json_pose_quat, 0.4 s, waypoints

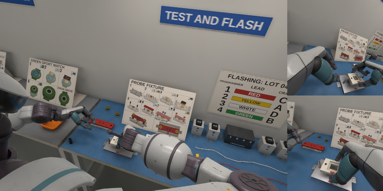R 564 -8 65, -7 41 -91, 99 17 0, 31, tips 22 23 153, 22 94 155, 9 56 79. L 535 170 130, 13 -78 -61, -98 -17 0, 8, tips 21 -38 154, 23 -78 155, 9 -54 93. Camera 50 -398 858, 72 37 -59, 49 -87 4
{"right": {"position": [0.564, -0.008, 0.065], "rotation": [0.162, -0.630, -0.747, -0.136], "gripper": 0.031, "thumb": [0.022, 0.023, 0.153], "index": [0.022, 0.094, 0.155], "middle": [0.009, 0.056, 0.079]}, "left": {"position": [0.535, 0.170, 0.130], "rotation": [0.287, 0.687, -0.576, 0.338], "gripper": 0.008, "thumb": [0.021, -0.038, 0.154], "index": [0.023, -0.078, 0.155], "middle": [0.009, -0.054, 0.093]}}

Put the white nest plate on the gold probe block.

{"right": {"position": [0.563, -0.008, 0.063], "rotation": [0.166, -0.628, -0.747, -0.140], "gripper": 0.016, "thumb": [0.023, 0.037, 0.151], "index": [0.024, 0.080, 0.153]}, "left": {"position": [0.535, 0.171, 0.130], "gripper": 0.007, "thumb": [0.021, -0.038, 0.153], "middle": [0.009, -0.054, 0.092]}}
